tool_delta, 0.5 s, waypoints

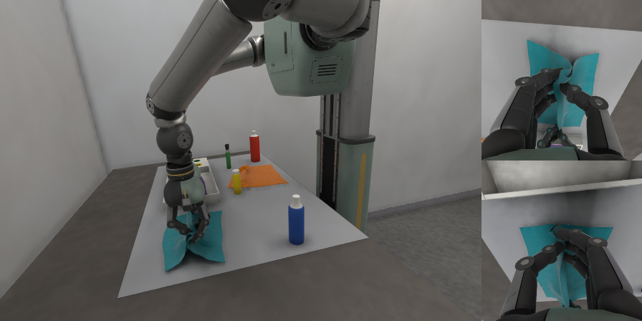R -187 351 670, 1 100 0, 97 -1 22, 0, tips 0 -5 142, 23 3 144, 0 11 147, -23 5 145. L -147 331 499, 1 100 0, -98 1 -22, 0, tips 0 5 142, 23 -4 144, 0 -12 146, -23 -6 145. Base. Camera 394, -2 30 95, 100 8 0

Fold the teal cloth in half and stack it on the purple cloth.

R500504518500500500500t500494501i500508502m500500500r500506501 L500500500500500500500t500493497i500501500m500508497r500503499 B500500500
